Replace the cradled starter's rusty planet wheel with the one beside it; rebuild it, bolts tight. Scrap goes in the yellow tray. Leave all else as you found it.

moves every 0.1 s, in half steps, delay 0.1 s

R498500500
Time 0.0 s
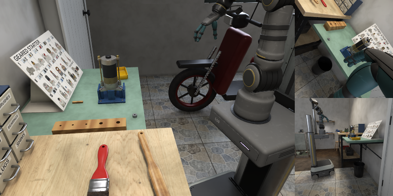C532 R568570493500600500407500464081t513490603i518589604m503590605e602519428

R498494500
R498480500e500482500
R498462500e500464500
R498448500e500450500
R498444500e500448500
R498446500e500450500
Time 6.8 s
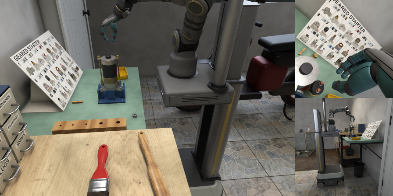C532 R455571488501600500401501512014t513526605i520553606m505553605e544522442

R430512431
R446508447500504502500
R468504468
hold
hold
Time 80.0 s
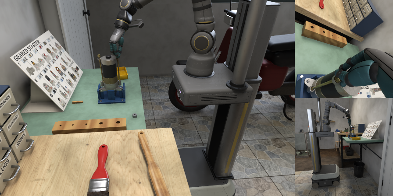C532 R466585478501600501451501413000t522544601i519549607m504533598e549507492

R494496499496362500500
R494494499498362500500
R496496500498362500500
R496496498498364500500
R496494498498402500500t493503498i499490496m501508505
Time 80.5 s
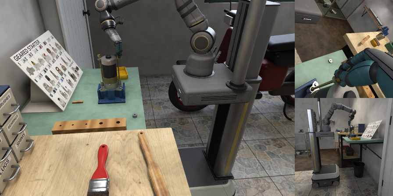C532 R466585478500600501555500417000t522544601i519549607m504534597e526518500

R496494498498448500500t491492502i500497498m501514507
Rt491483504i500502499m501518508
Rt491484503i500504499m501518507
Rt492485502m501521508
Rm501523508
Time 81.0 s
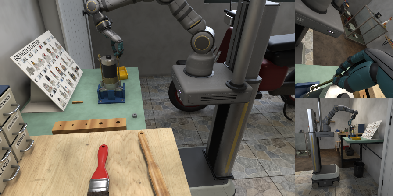C532 R465585479500600500580500439002t515530604i520552606m504539599e519523499

Rt499497500m501523508
R502496500500504500500m501509503
R500496500500540500500m500497499
R500496500500588500500t501501500m500492498
R500494502498624500500
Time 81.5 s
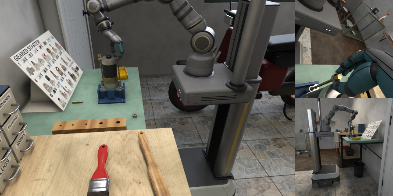C532 R465585478500600501571501430018t511525604i520553605m506559607e519523499

R502494502498638500500m500496499
R500494502498640500500
R500494502498642500500
R498494502498640502500
R496496503500638502500
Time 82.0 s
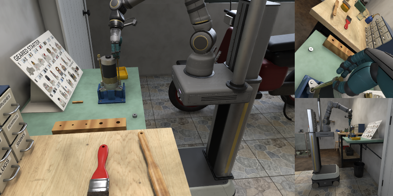C532 R466585478501600500473501404015t513526604i520553605m506555606e539510497

R493496505500632502500m499497499
R493498505500622500500
R496496502500610502500m499500500
R496496500500598502500e547500461
R496498500500590502500m500501501
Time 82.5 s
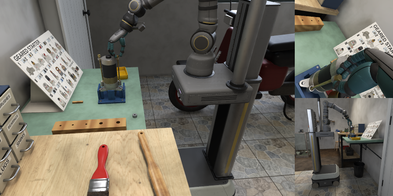C532 R466585478501600500405501468013t513526604i520552605m505552605e559505487

R498498500500586502500
R498498500500590502500
R498498500500598500500e498514421
R496498500500606500500
R496500502500620500500e469544373
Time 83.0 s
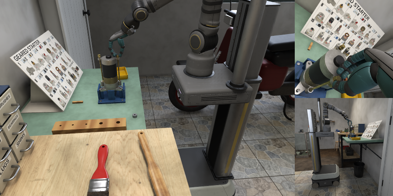C532 R466584478500600500408500539014t513526604i520552605m506553605e563507475

R498504502500630500500
R500506500500638500500
R500506500500638500500
R500504502500638500500
R500504502498636500500e383578470
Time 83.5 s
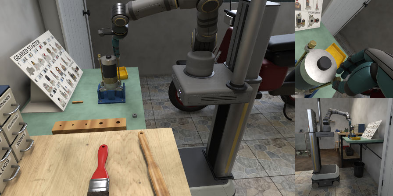C532 R465584478500600500487500599014t513526604i520552605m506553605e551521447

R500502502498638500500
R500500502498634500500
R500498504500624498500
R500500504498614498500e419526555
R500498504498580500500e449500552
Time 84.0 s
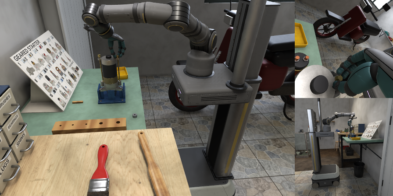C532 R465585478500600500579500562014t512526604i520552605m506553605e525537446

R500498504498542500500
hold
hold
Rt501499501
Rt501499501
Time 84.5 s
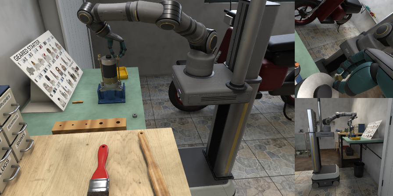C532 R465585478500600500592500538014t512526604i520552605m506553605e519538453

Rt501501501i500498500m500497500
Rt500505500i500496500m500494500
R498500502t500506500i500495500
Rt500507499i500495500m500494499
Rt500506499i500495500m500500499
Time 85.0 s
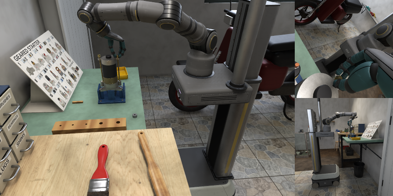C532 R465584478500600500592500538007t513530605i520549605m506549606e519538453

Rt500501499i500495500
Rt500502499i500497500m500498499
Rt501507498i499497499m499493498
Rt501514496i499495498m499491497
hold
R500500500500492500500i499496498
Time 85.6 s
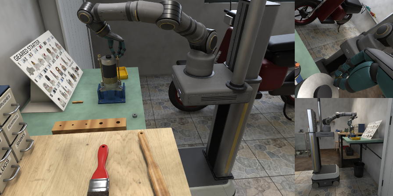C532 R465585478500600500592500538003t513531605i520545606m505549606e519538453

R500500500500452500500t501512496
R500500500500406502500t501512495m500491496e562464467
R500500500500374502500t501514495i499496498m500490496
R500500502500362500500t500515494i499495498m500489495e607432479
R500498502502360500500t498515494m499490496
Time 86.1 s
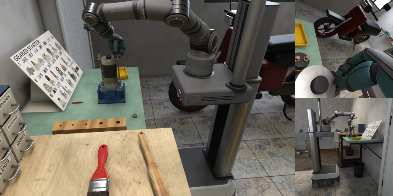C532 R465585478500600499565501576001t516533605i520544605m505549606e528533448

R498498502502360500500t495515494m499490495
R500498502502360500500t497515494i498495498e610414560
R502496500502360500500
R502496500500360500500
R504502498498362498500e566442623
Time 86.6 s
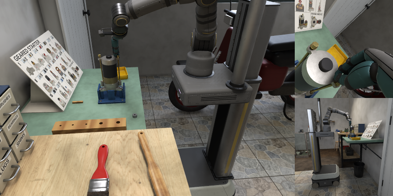C532 R465584478500600500463500593000t518538603i520546605m505545605e552515456

R506506499498374498500t496509496i499493497m500496498e549466595
R506506501500388500500t496507497
R504506502502400500500t496508497i499491497
R503506504502408500500t496508496m500495498
R503506506500414500500i498490496
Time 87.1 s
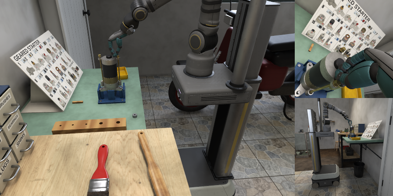C532 R465584477500600499403500522000t518541602i521548606m505543604e563506478

R503504506500416500500
R501504506500406498500
R501504506500396498500
R499504506498382500500
R499504506498372502500
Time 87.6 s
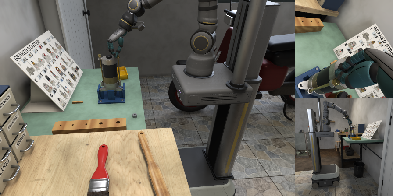C532 R465584477501600501412501452000t517544601i522548606m505542603e558505488

R499502506498366502500
R499502506498362500500t499502499i497491497m500499500e395538554
R499502506500362500500t499503499i497491497
R499502508500362500500m500499499
R499502508500362500500t500503499i497490497
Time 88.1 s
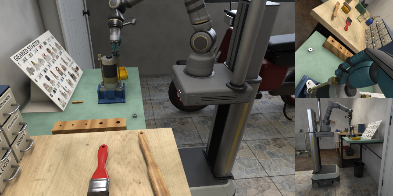C532 R465584477500600500498500400000t515545600i521548606m505540603e536511498

R497504508500362498500m500498499
R497504508500388498500t500501500i498491497m500499500
R497504508500434498500t499492502i499496498m501504501
Rt499483504i499502498m501510502
Rt499480505i500504499m501512502
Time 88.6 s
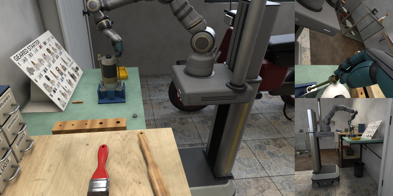C532 R465584477500600499578500438000t514546600i521548606m505541603e519523499

Rt498477506i499504500
Rt498473507
Rt498470507m500503501
Rt499469507
R493506509502526500500t499466506
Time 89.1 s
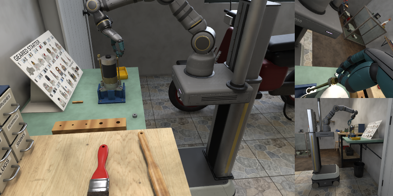C532 R466583477500600499580499440000t513541599i520553606m506552605e519523499

R493508511502572500500t500464506
R493508511502614500500t500462505
R492510513500636500500t500461505
R492510515500642500500t500460504
R492512517500642500500t499460503
